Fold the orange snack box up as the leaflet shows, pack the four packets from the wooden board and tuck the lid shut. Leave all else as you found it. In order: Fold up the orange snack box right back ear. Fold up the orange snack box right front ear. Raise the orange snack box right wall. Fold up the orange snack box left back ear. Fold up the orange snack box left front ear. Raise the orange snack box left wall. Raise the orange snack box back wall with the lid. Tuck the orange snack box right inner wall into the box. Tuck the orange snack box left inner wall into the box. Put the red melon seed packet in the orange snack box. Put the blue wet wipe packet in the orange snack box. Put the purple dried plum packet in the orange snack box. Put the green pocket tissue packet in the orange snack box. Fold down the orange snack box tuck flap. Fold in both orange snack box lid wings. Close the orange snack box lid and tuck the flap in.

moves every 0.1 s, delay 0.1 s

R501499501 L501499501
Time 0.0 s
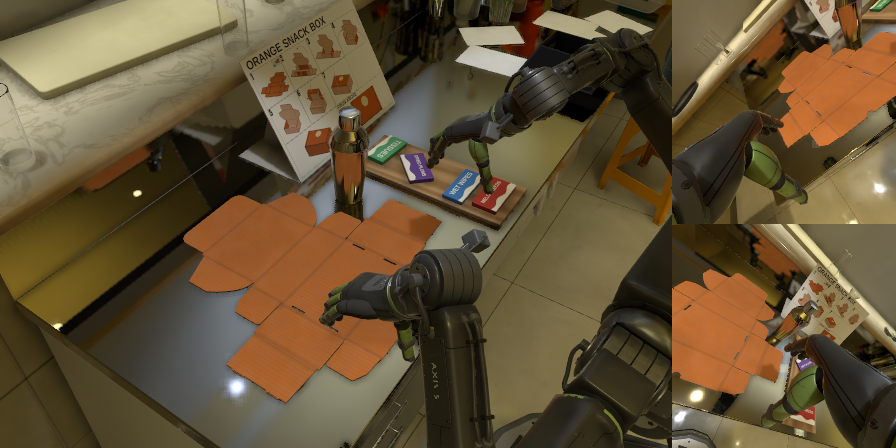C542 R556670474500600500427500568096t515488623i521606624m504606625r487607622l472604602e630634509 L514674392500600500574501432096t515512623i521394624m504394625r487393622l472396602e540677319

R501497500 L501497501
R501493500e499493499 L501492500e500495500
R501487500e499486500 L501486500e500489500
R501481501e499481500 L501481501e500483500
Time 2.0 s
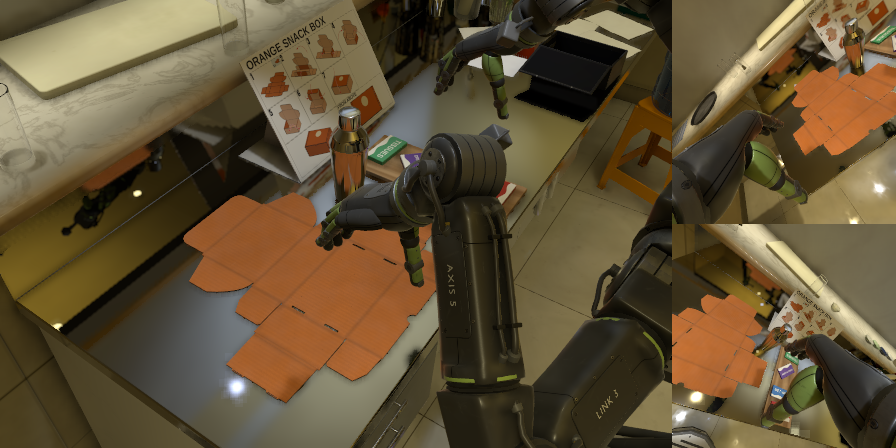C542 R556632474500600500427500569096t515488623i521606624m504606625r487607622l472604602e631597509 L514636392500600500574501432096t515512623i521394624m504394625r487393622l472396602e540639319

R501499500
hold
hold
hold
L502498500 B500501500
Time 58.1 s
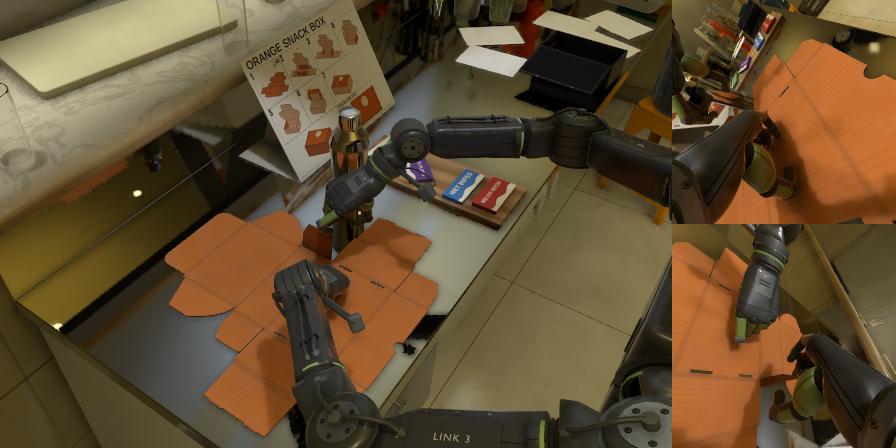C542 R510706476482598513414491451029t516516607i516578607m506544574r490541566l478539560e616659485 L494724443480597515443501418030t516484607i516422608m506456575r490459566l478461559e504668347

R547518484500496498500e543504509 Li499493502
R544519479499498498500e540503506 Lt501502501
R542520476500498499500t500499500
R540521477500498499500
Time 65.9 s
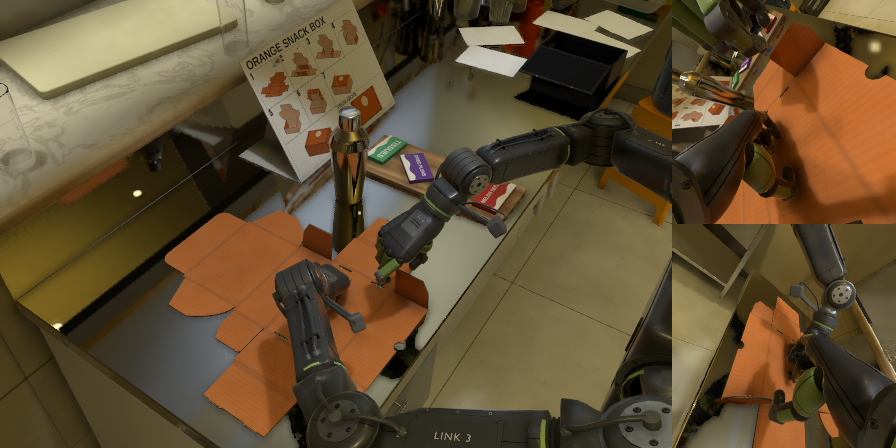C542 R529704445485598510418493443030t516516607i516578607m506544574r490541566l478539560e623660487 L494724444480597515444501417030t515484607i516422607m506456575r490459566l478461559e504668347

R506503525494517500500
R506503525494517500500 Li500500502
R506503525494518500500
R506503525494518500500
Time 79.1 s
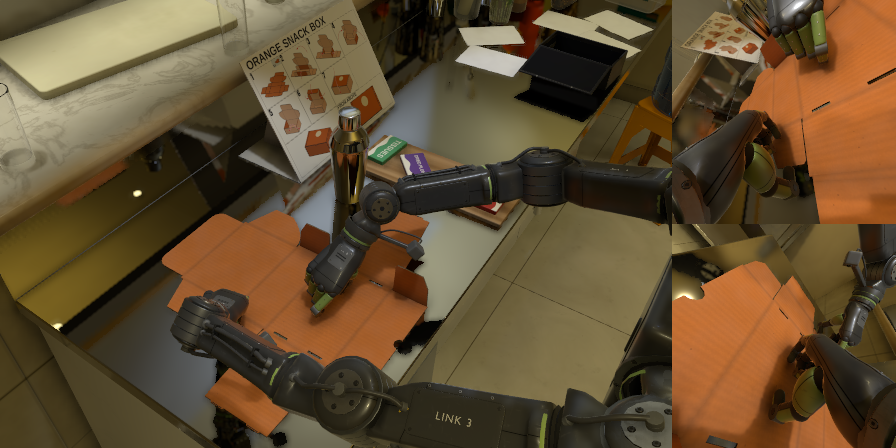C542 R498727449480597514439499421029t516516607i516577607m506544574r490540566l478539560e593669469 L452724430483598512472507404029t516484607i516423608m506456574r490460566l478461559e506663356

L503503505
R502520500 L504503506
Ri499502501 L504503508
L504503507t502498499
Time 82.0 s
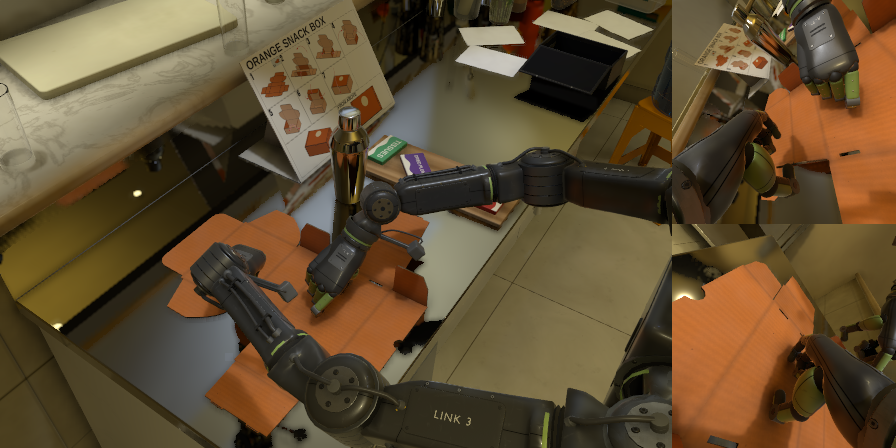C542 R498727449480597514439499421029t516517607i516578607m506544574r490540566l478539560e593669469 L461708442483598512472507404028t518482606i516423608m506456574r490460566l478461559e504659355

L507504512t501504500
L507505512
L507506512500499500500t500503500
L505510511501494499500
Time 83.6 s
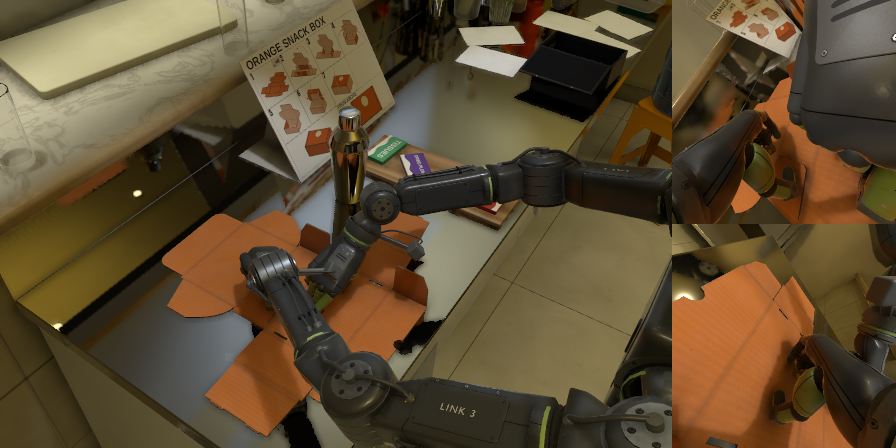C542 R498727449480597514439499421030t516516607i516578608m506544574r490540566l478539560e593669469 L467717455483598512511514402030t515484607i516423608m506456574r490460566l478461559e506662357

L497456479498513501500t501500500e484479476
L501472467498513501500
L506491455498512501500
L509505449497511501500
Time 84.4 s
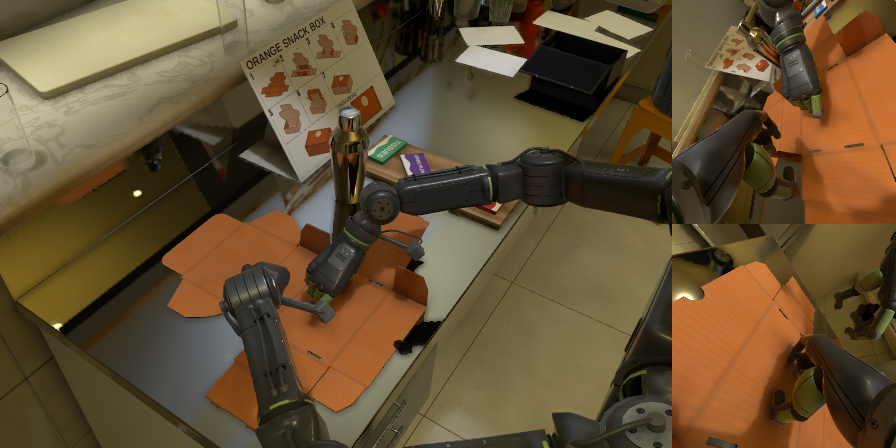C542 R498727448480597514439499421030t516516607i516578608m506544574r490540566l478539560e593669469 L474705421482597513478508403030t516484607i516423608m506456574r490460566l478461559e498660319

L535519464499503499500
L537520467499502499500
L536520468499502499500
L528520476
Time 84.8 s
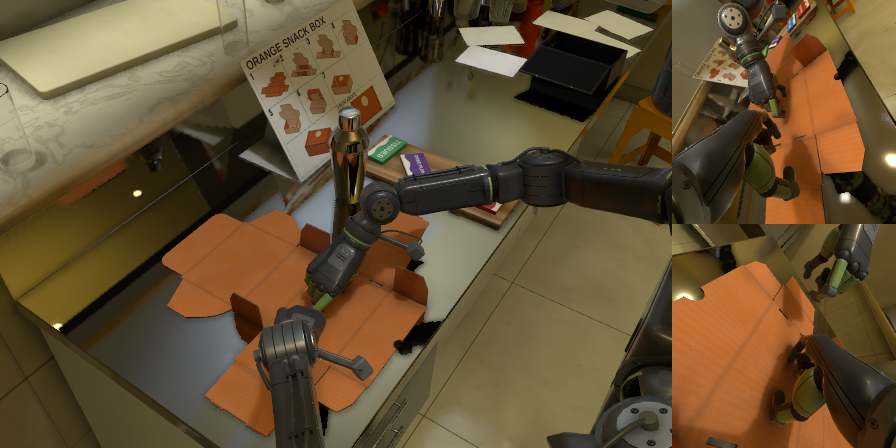C542 R498727448480597514439499421030t516516607i516578608m506544574r490540566l478539560e593669469 L488712407482598513474508404030t516484607i516423608m506456574r490460566l478461559e500661305

L517520486
L508520495
L502519500
L499514502
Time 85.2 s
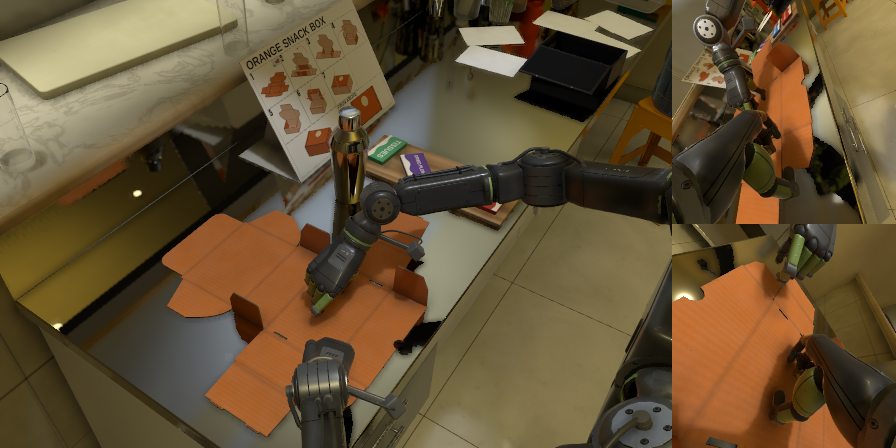C542 R498727448480597515439499421030t516516607i516578608m506544574r490540566l478539560e593669469 L497720399482598512473507404030t516484607i516423608m506456574r490460566l478461559e504663297

hold
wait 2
Rt501497502
hold
L497501501
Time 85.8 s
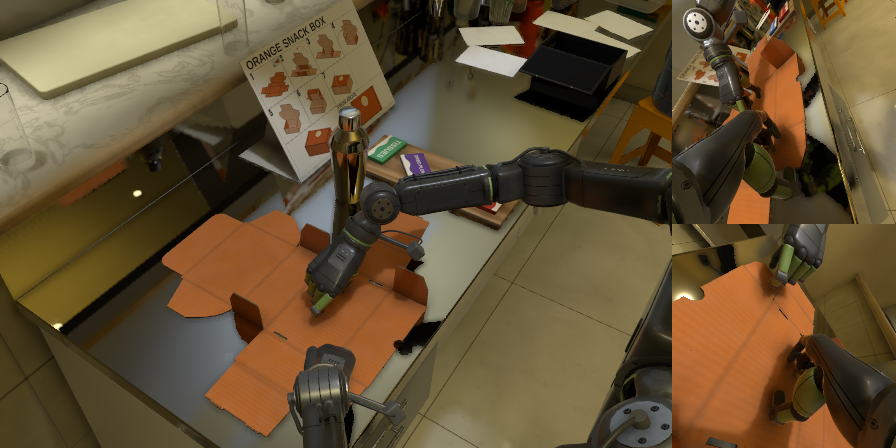C542 R498727448480597515439499421030t516516607i516578608m506544574r490540566l478539560e593669469 L497723399483598512473507404030t516484607i516423608m506456574r490460566l478461559e504665297

L496502502
L495503503
hold
Rt502497502
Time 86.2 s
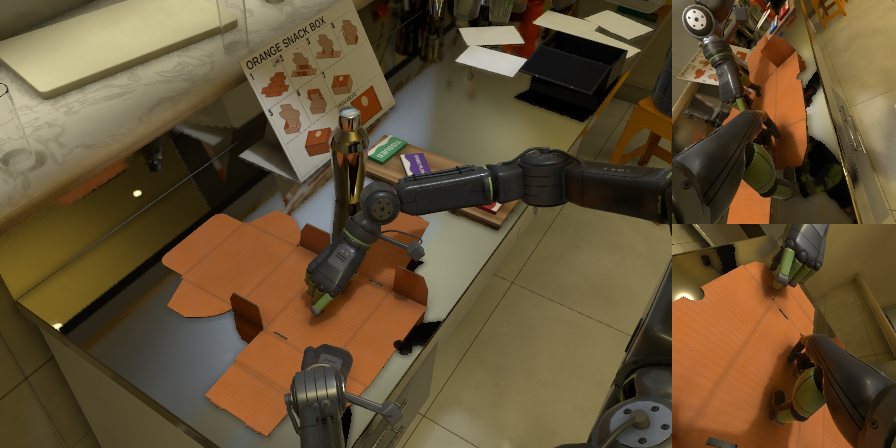C542 R498727448480597515439499421030t516516607i516578608m506544574r490540566l478539560e593669469 L496724399482598512473507404030t516484607i516423608m506456574r490460566l478461559e504665298

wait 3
L499502501
hold
L499503501
Rt501498502 L499503502
L499503503
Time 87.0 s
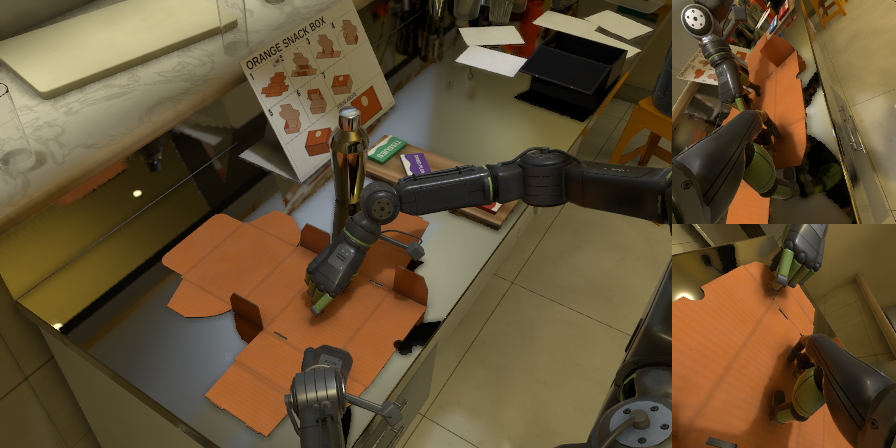C542 R498727448480597515439499421030t516516607i516578608m506544574r490540566l478539560e593669469 L496725399483598512473507404030t516484607i516423608m506456574r490460566l478461559e504665298

Ri500503501 L500502505
L501503505
L502503506t500499500
Rt501497502 L503503507
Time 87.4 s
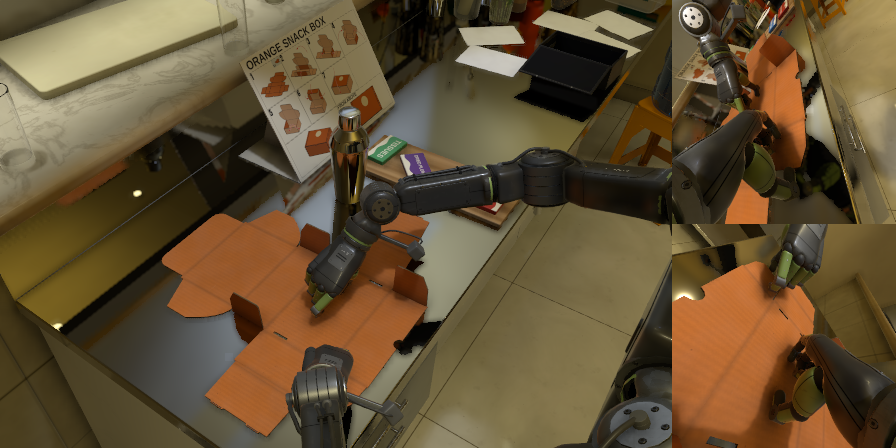C542 R498727449480597515439499421030t516516607i516578607m506544574r490540566l478539560e593669469 L496725400482598512473507404031t516486607i516423608m506456574r490460566l478461559e504666299

L503502508t500497499
hold
hold
Lt501495499
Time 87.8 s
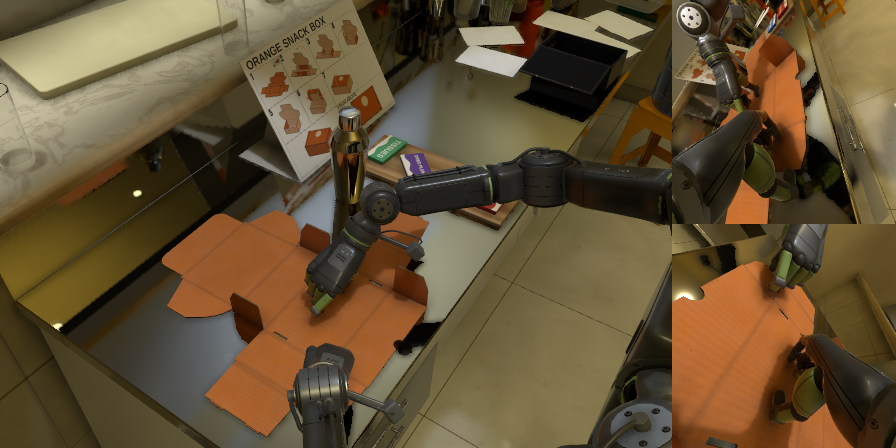C542 R498727449480597515439500421030t516516607i516578607m506544574r490540566l478539560e593669469 L496725400482598511473506404032t515487608i516423608m506456574r490460566l478461559e504666300

Rt500497502 Lt501494498
hold
Lt501493498
Rt500498502i500502502 L499500503500500500500
L499497503t501493497
L500494504501500499500t501494497
L501490505
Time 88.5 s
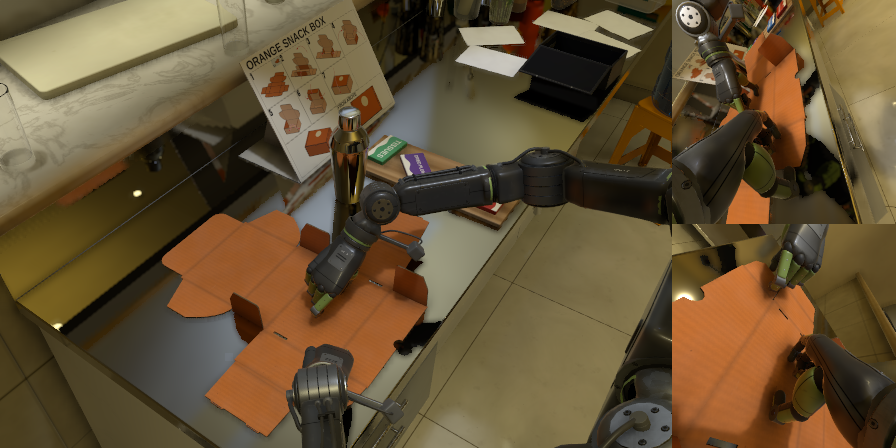C542 R498727448480597515439500421030t516516607i516578607m506544574r490540566l478539560e593669469 L496724399482598511473505404030t516484608i516423608m506456574r490460566l478461559e504665299

L502488507
L502488508
L503488509
L503489510
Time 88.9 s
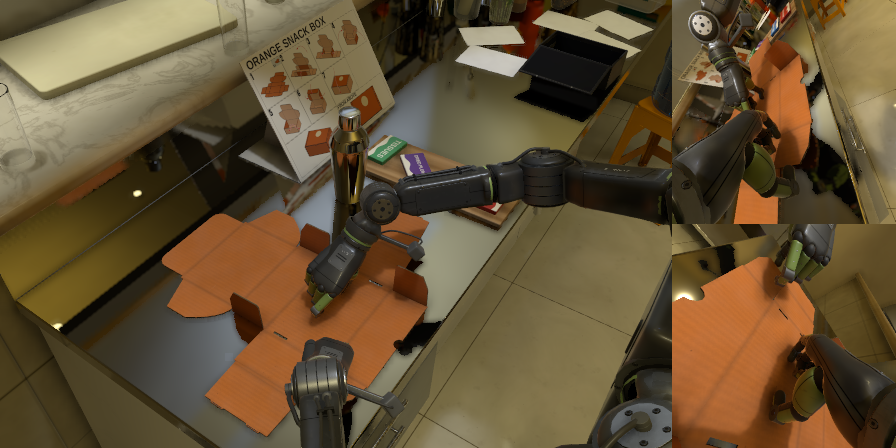C542 R498727448480597515439499421030t516516607i516578608m506544574r490540566l478539560e593669469 L496720400482598511473506404028t517483607i516423608m506456574r490460566l478461559e503664299

Ri500501502 L504489511t500497498
L504490510
L505489511t499500499
Rt500498502 L505490511
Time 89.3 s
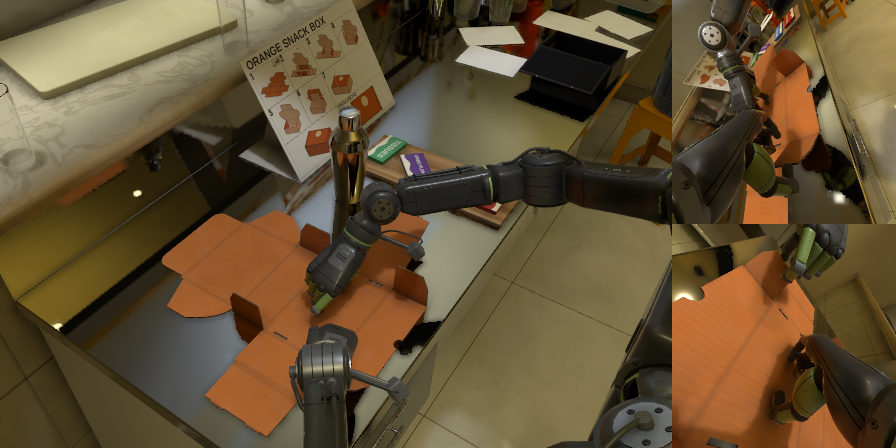C542 R498727448480597514439499421030t515516607i516578608m506544574r490540566l478539560e593669469 L498714403482598512473507404026t517481606i516423608m506456574r490460566l478461559e502663300

L505491512t499502500
L505492512
Ri500501501 L506493512t500503500
L506494512
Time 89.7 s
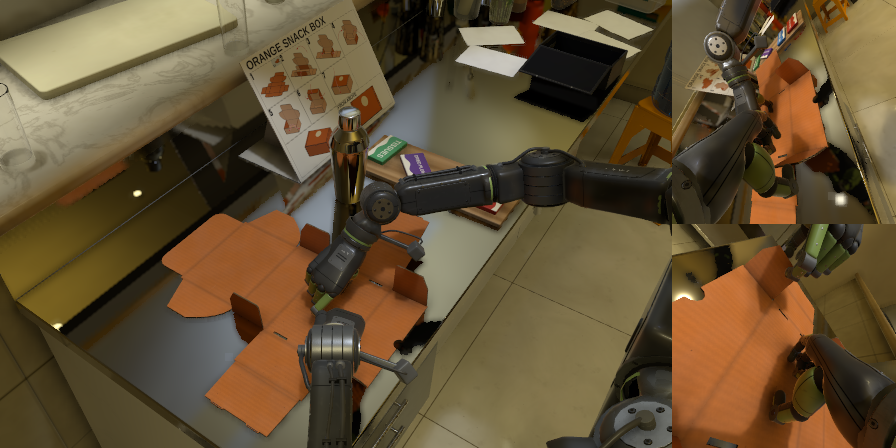C542 R498727448480597514439499421030t515516607i516578608m506544574r490540566l478539560e593669469 L501710407483598512473507404028t516482606i516423608m506456574r490460566l478461559e501662304

L506495513t500502500
Ri500500501 L506497513t500502500
Rt499498502 L507499513
L507500512
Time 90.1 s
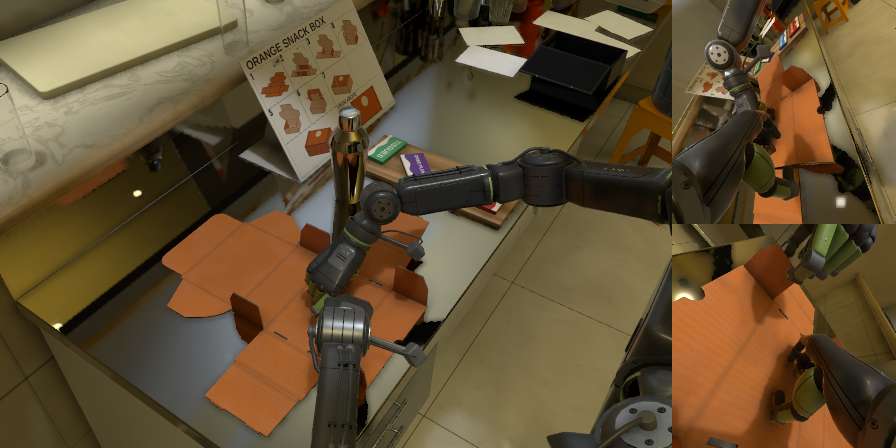C542 R498727448480597515439499421030t515516607i516578608m506544574r490540566l478539560e593669469 L505708412483598512473507404030t516484607i516423608m506456574r490460566l478461559e500663309

L507501513
L506504513500501500500
L507506512500502500500
L507510511499503500500
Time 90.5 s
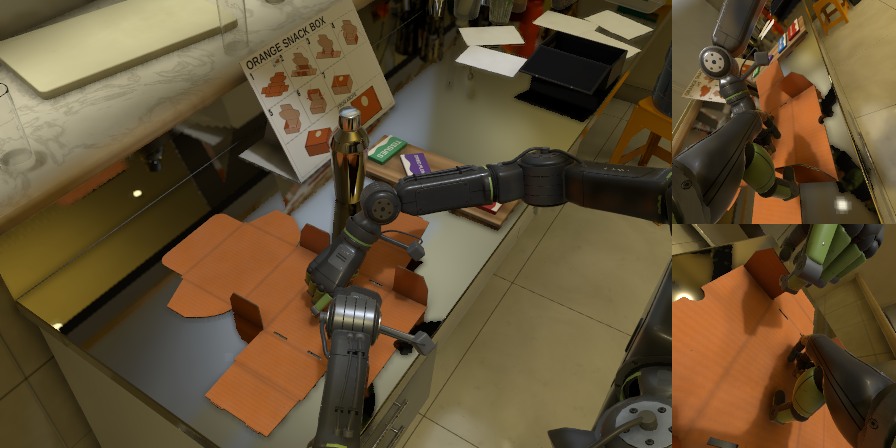C542 R498727448480597514439499421030t515516607i516578608m506544574r490540566l478539560e593669469 L508709417483598512472507404030t516484607i516423608m506456574r490460566l478461559e500665314

L507513510499505500500
Ri500499501 L506514509499506500500
L505515509499505500500
L505516508499505501500
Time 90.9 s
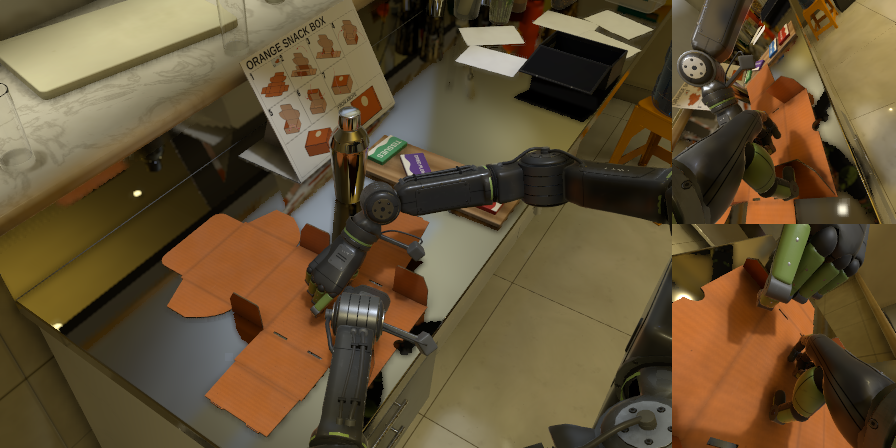C542 R498727448480597515439499421030t515516607i516578608m506544574r490540566l478539560e593669469 L512714421483598512465505406030t516484607i516423608m506456574r490460566l478461559e500667319

L505516507499506501500e501503508
L503517506500505500500t501501500e501503507
L502516504500504500500
Rt499498503 L500510502
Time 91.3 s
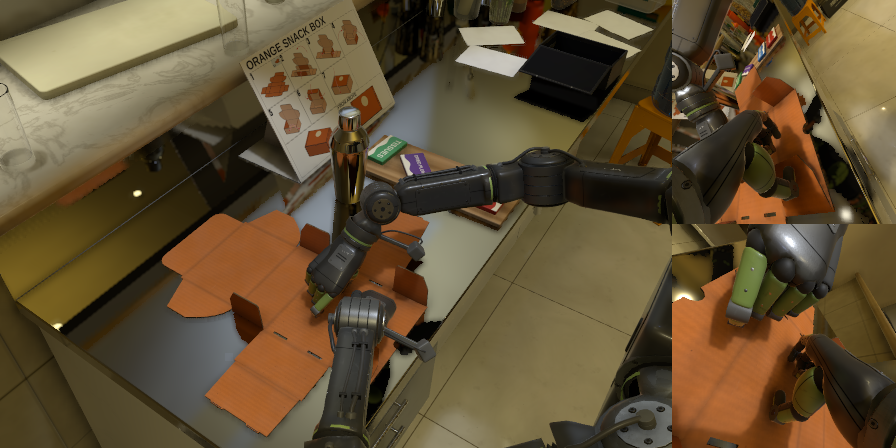C542 R498727448480597514439499421030t515516607i516578608m506544574r490540566l478539560e593669469 L514721424483598512458504409030t516484607i516423608m506456574r490460566l478461559e501669323

L498498501
Ri500498501 L495477497t500500499
L492458492t501494499i501505500
L490453486499502500500t501490499
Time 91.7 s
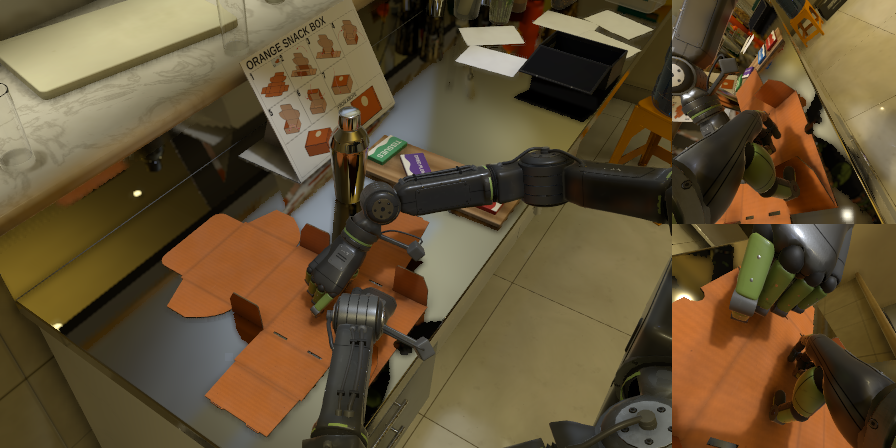C542 R498727448480597514439499421030t515516607i516578608m506544574r490540566l478539560e593669469 L514715423483598513457504410030t516484607i516423608m506456574r490460566l478461559e501668322

L489458480499505500500t500495500i501505500
L487474468498510501500t500498500i501505500
L486492461497513501500i500505500
L489507472498509500500t500499500
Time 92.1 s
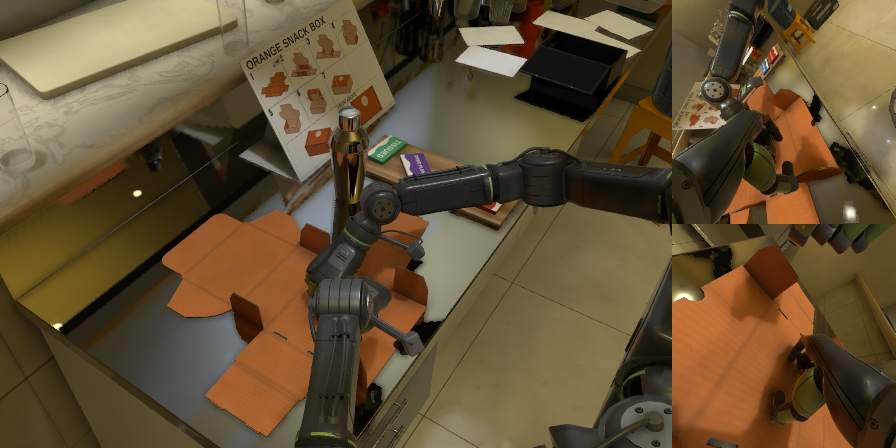C542 R498727448480597514439499421030t515516607i516578608m506544574r490540566l478539560e593669469 L509700411482598513447501415020t517478607i517430608m506456574r490460566l478461559e498659313

L493517489499504500500t500497500
L496521499t500498499i501503499
L497521502t500495499i501505498m500500497r500500498l501500498
L497521503t500499499i500501499m501500500r499500500l501500500
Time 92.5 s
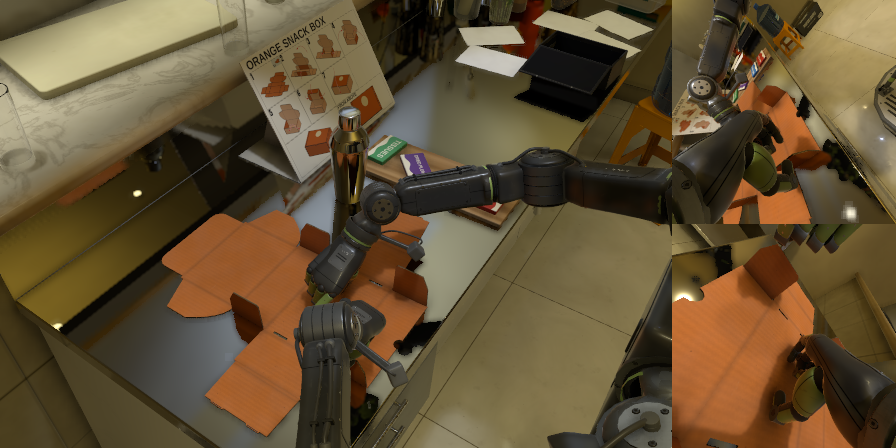C542 R498727448480597514439499421030t515516607i516578608m506544574r490540566l478539560e593669469 L507707405483598513442500419016t517475606i517433607m506456574r490460566l478461559e500660307

L497519503t500500501i499498501m500500501r500500501
L498511502t500501501
hold
hold
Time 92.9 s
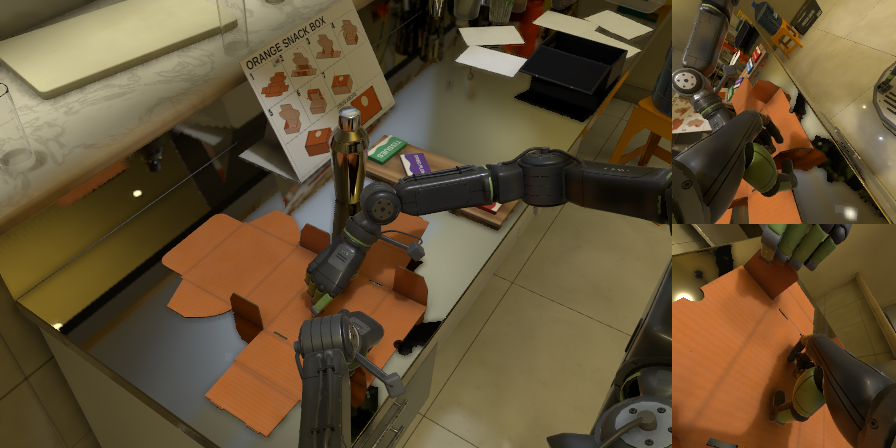C542 R498727448480597515439499421030t515516607i516578608m506544574r490540566l478539560e593669469 L507713406483598512442500419015t517474607i517432608m506456574r490460566l479461559e500663308

Rt498499502 Lt501495500i501505500
hold
Ri500498500 Li501505500
Lt500498500i500505500
Li500505500
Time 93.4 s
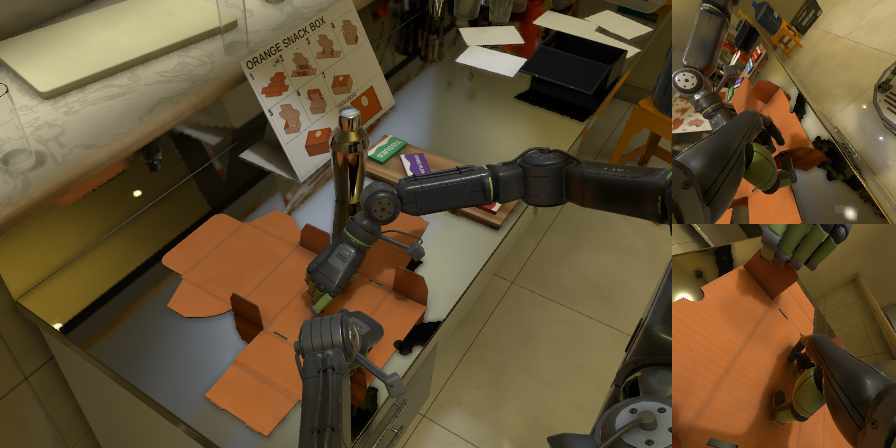C542 R498727448480597514439499421030t515516607i516578608m506544574r490540566l478539560e593669469 L507713406483598512442500418008t518470607i518437608m506456574r490460566l479461559e500663308

Lt500498500i501505500
Lt500497500i501506500
Lt500496500i501506500
Lt500496500i500505500
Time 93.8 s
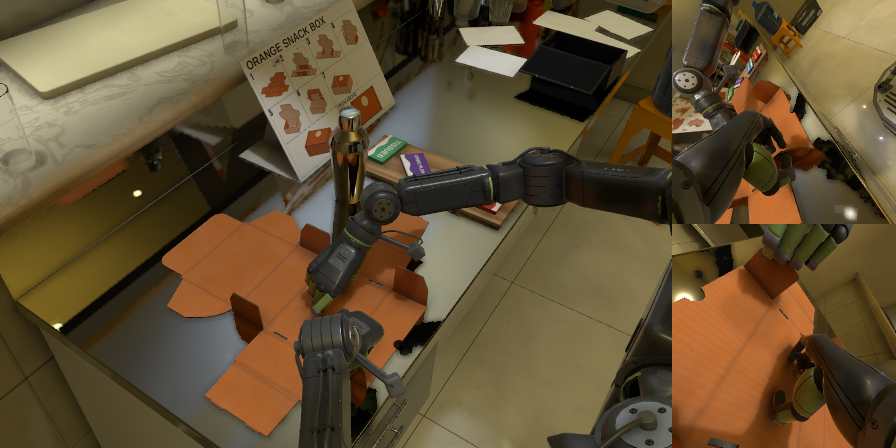C542 R498727448480597515439499421029t515516607i516578607m506544574r490540566l478539560e593669469 L507713406483598513442500418002t518467607i519444608m506456574r490460566l479461559e500663308

Lt500496499i500504499
hold
Rt499499503 Lt500497500
Lt500500499i501503498m500500499r500500499
Lt500496497i501506496m500500497r500500497l500500498
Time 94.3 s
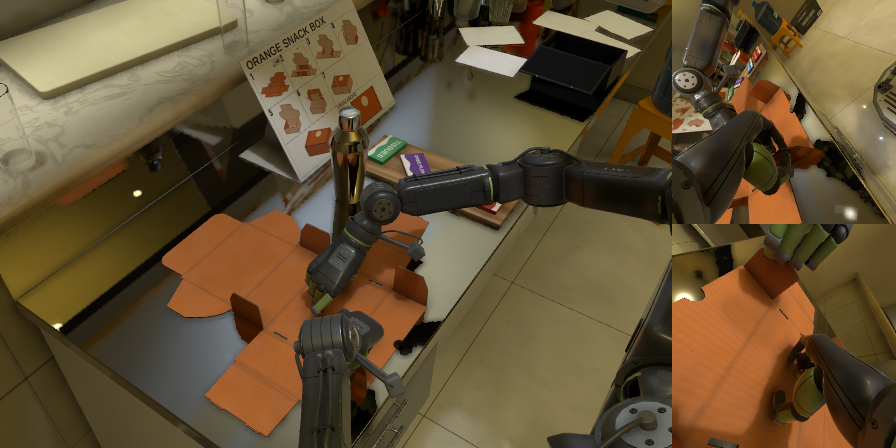C542 R498727448480597515439499421029t515516607i516578607m506544574r490540566l478539560e593669469 L507713406483598512442500418000t518463607i519447608m506457574r490460566l479461559e500663308

Lt501493495i502509494
Li502508495m500500497r500500497l500500497
Lt501491496i502509495m500500497r500500497
Lm500500497l501499498
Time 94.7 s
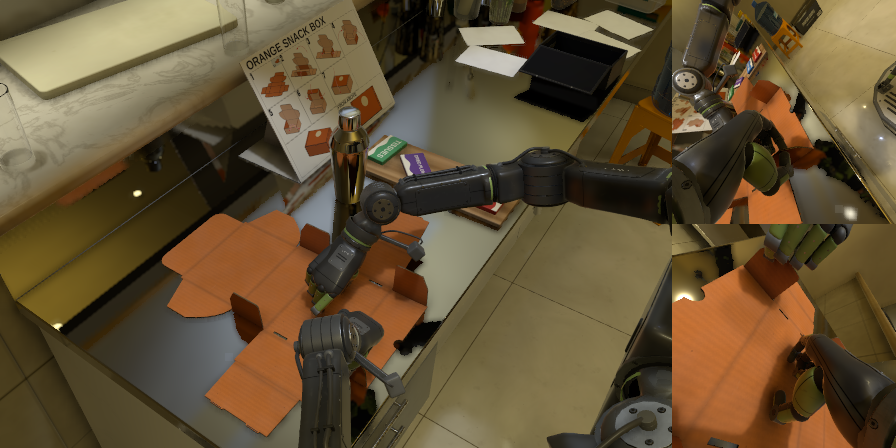C542 R498727448480597515439499421029t515516607i516578607m506544574r490540566l478539560e593669469 L507713406483598513442500419000t518463606i519449607m506456570r490460562l479461556e500663308

Lm500500497r500500497l501499498
Rt499498503 Lm500500497r500500497l501499498
hold
Ri500499501 Lt501491495m500500497r500499497l500500498
hold
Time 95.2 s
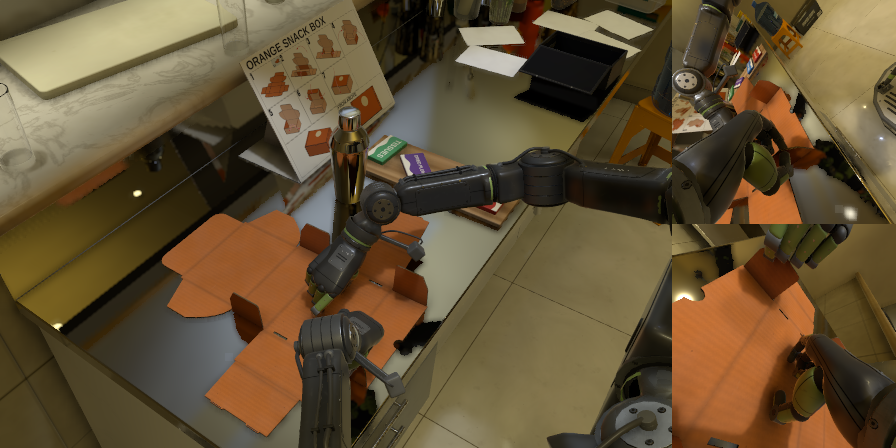C542 R498727448480597515439499421029t515516607i516578607m506544574r490540566l478539560e593669469 L507713406483598513442500419000t518463606i519449608m506456565r491459558l479459553e500663308

Lm500500497l500500498
hold
Lm500499498r499499499l500499499
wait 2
L497501502r500498499
L493498505498500498500
L489495508497499497500e496494510
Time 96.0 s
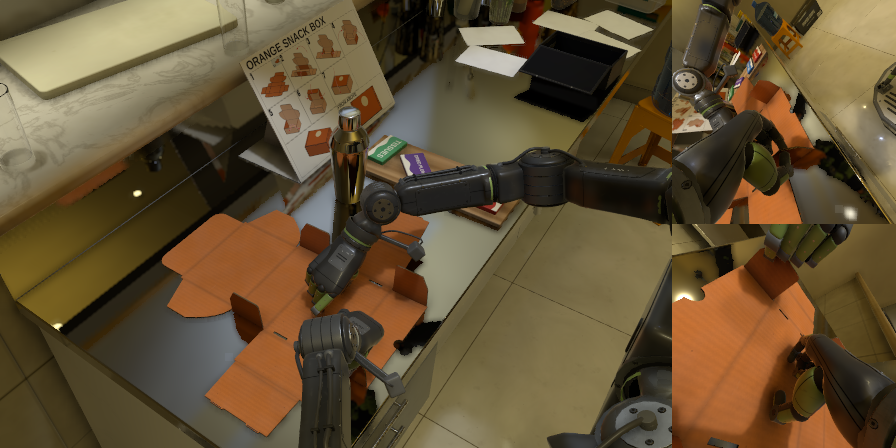C542 R498727448480597515439499421029t515516607i516578607m506544574r490540566l478539560e593669469 L507713406483598513442500419000t518463606i519449608m506455562r490458556l478459551e500663308

Ri500500501 L486495509498499498500
L486495510498500498500
L485496510498500498500
L484497511499500498500
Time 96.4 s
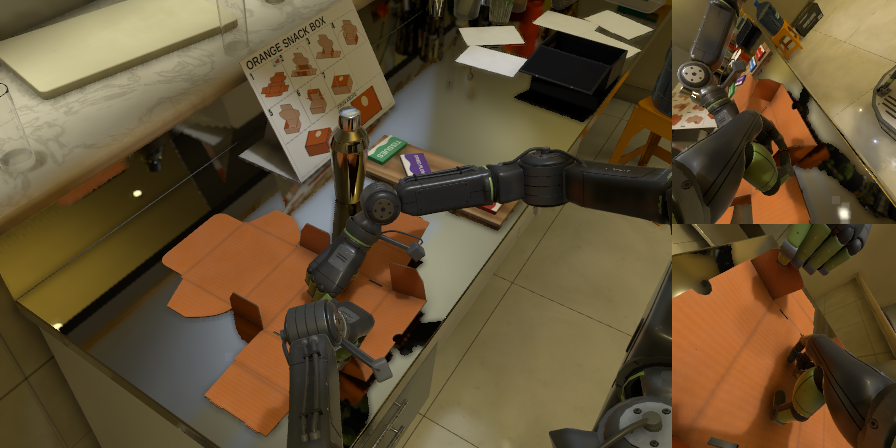C542 R498727448480597515439499421029t515516607i516578607m506544574r490540566l478539560e593669469 L503710408487599509442500418000t518463606i519449608m506455562r490457556l478458551e499661312

Rt499498503 L485497511499500498500
L485499511498500498500
L485501511
R502522501 L485503511498500498500
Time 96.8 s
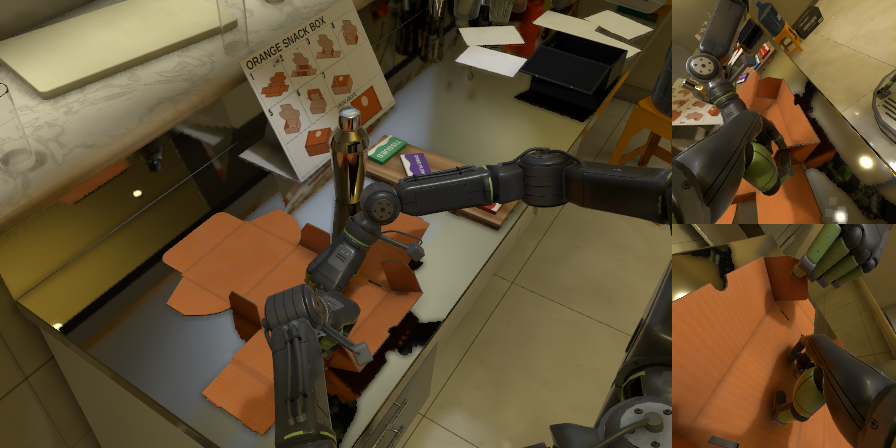C542 R498727448480597515439499421029t514517607i516578607m506544574r490540566l478539560e593669469 L499708412490599507442500418000t518463606i519449608m506455562r490457556l478458551e498661318

L485505511
L485506511498500498500
L484508510498499498500
Rt500497503 L485510510498499498500
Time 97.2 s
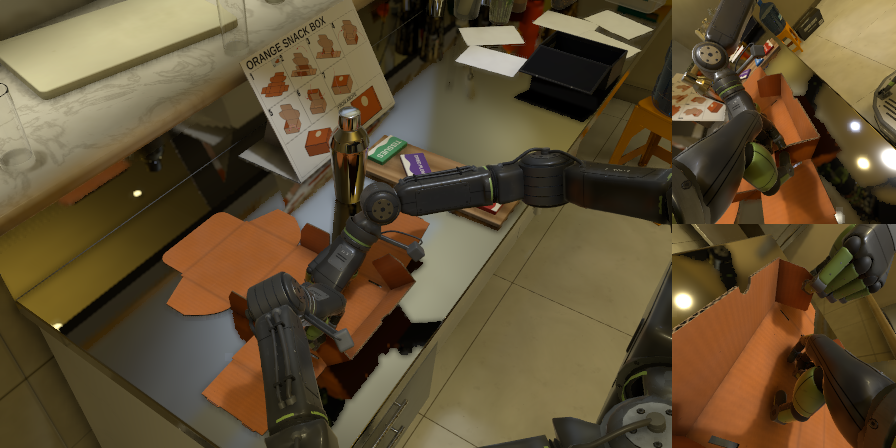C542 R498727448480597515439499421029t514517607i516578607m506544574r490540566l478539560e593669469 L494708416493600505442500418000t518463606i519449607m506455562r490457556l478458551e498661324

L487511509498500498500
L488512508498500498500
R503522501 L489514508498500498500
L490514507
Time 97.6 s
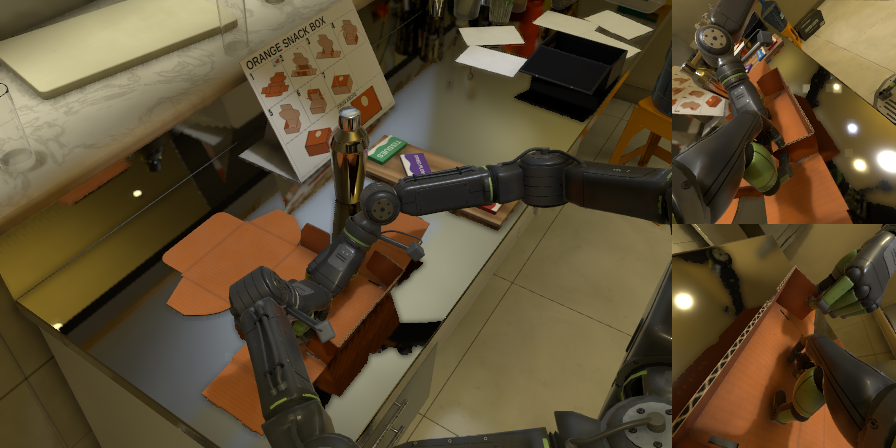C542 R498727448480597515439499421029t514516607i516578607m506544574r490540566l478539560e593669469 L489711420496600503443500418000t517463605i519449607m506455562r490457556l478458551e499662331

L494511504499500499500
Lt501494498i501506497
Lt500498499i500502499
Lt500501500i500499500
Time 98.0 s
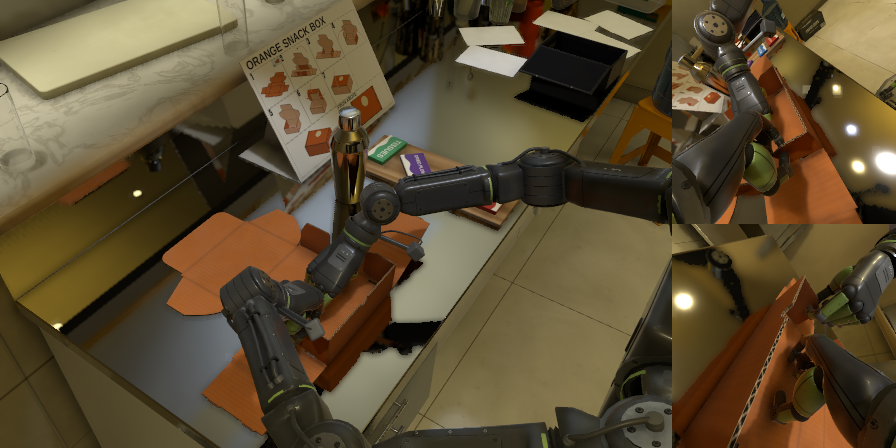C542 R498727448480597515439499421029t514517607i516578607m506544574r490540566l478539560e593669469 L486713421498600502443500418000t517463605i519449607m506455562r490457556l478458551e499663335

Lt500504501i499496500
Lt500506501i499493500m500500501
Rt500496503 Lt499518501i497479500m500500502r500501502l500501504
Lt498520502i497478500m500501509r500502506l500501503
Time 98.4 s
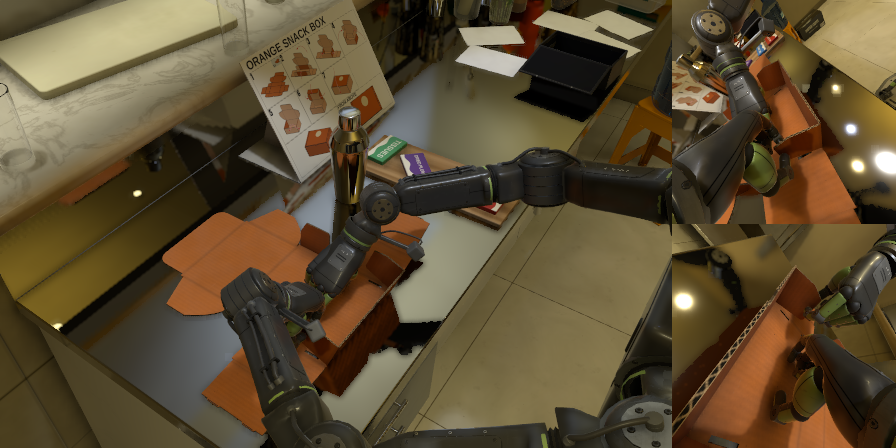C542 R498727448480597515439499421029t514516607i516578607m506544574r490540566l478539560e593669469 L487714421498600501443500418002t517467606i519445607m506455562r490457556l478458551e500663335

Lt499512501i498482500m500501509r500502504l500502506
Lt500504500m500501508r500502506
Ri500501501 Lm500500504r500501505l501501504
Ri500501502 Lt500500499
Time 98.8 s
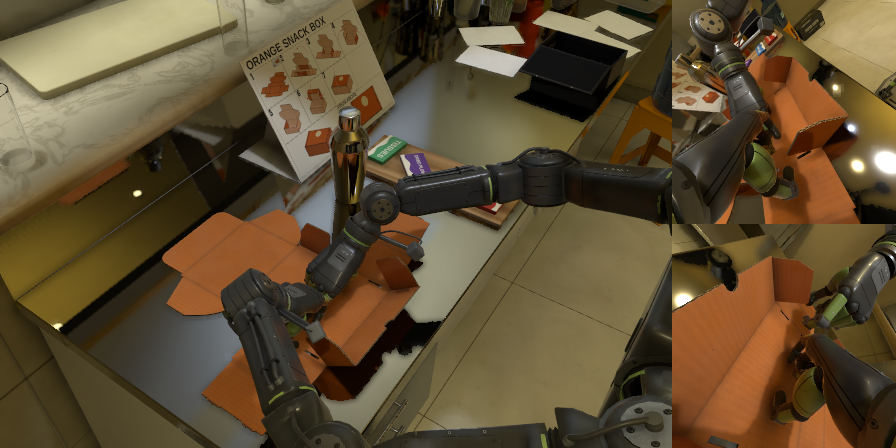C542 R498727448480597515439499421029t514516607i516577607m506544574r490540566l478539560e593669469 L487714421498600501443500418029t515484608i516423608m506457572r490459561l478461557e500663335

Lm500500501
Lr500500501l500500501
R503522501
Rt501497503
Ri500502501
L498498501
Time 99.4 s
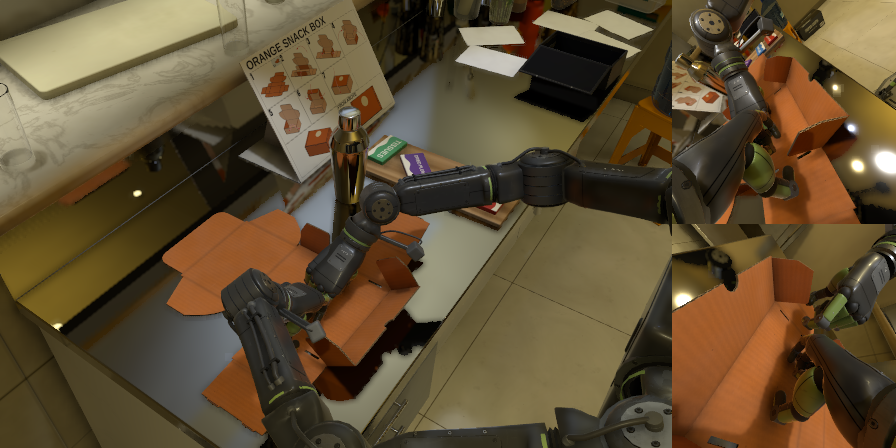C542 R498727448480597514439499421029t514516607i516577608m506544574r490540566l478539560e593669469 L487714421498600501443500418029t516484607i516422608m506457574r490460566l479461560e500663335

L498486501
L498474501e495485498
L498469501e495483498
L498470499500499500500e496486495
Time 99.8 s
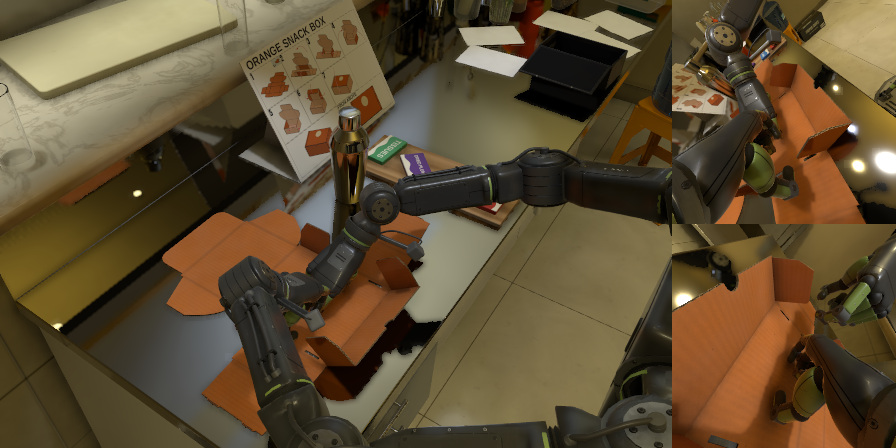C542 R498727448480597515439499421029t515516607i516578607m506544574r490540566l478539560e593669469 L486706421498600502443500418029t516484607i516422608m506457574r490460566l479461560e499660334

Rt501496504i500502502 L497476494501494499500e496490486
L497484488502488498500
L495492485502485498500
L495499483502483498500
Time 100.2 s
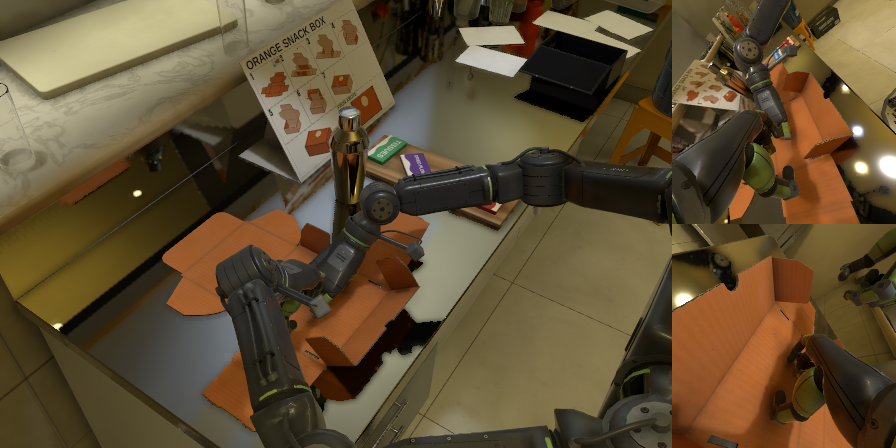C542 R498727448480597515439499421029t515516607i516578607m506544574r490540566l478539560e593669469 L486696417498600504453502412029t516484607i516422608m506457574r490460566l479461560e497655328

L495500483503482499500
L496500483503483499500
L496500483503483498500
Rt500496504 L495500483503483498500
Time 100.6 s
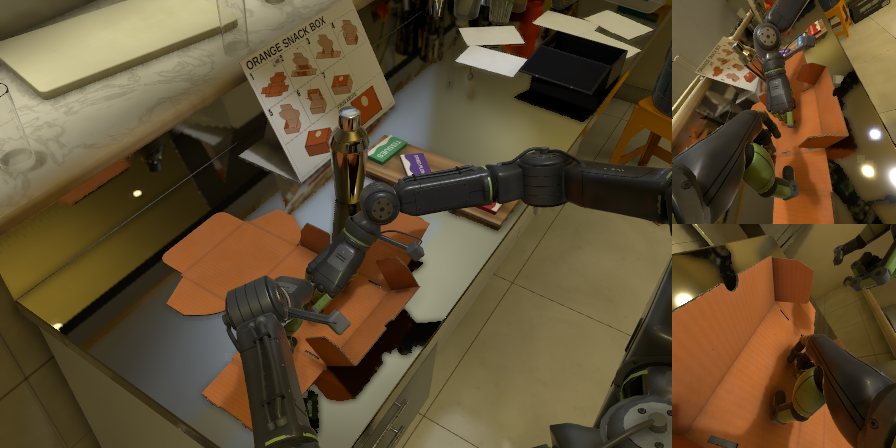C542 R498727448480597515439499421029t515516607i516578607m506544574r490540566l478539560e593669469 L484696409499600508479507403029t516484607i516422608m506457574r490460566l479461560e497655313

L496500483502483498500
L496501483502483498500
Ri500503502 L495505485502483499500e506494476
L495509487501482499500
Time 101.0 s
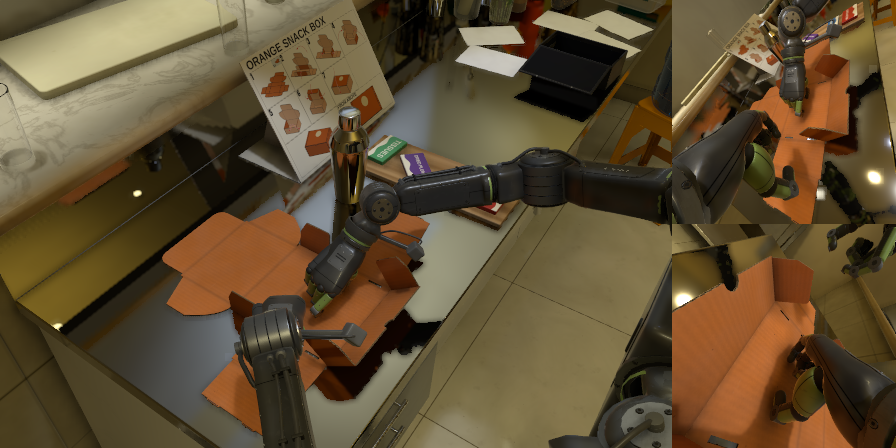C542 R498727448480597515439499421029t515516607i516577607m506544574r490540566l478539560e593669469 L483696401498599511505512401029t516484607i516422608m506457574r490460566l479461560e500654301

L494514489501482499500
L493520492500483499500
L493525494499483499500
L494525496499484499500
